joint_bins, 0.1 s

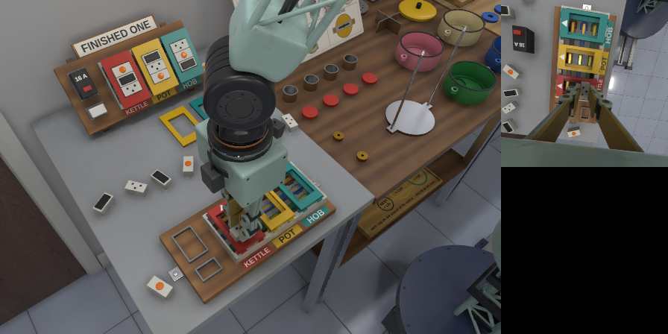R joints 36 42 112 0 26 -35, 605 -419 82, -1 0 -100, 1 100 0, 21. Torso joints 146. Base. Camera 830 -112 747, -38 -48 -79, -80 61 1

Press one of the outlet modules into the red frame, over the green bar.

128 128 128 128 127 128 0 128 128 128 128
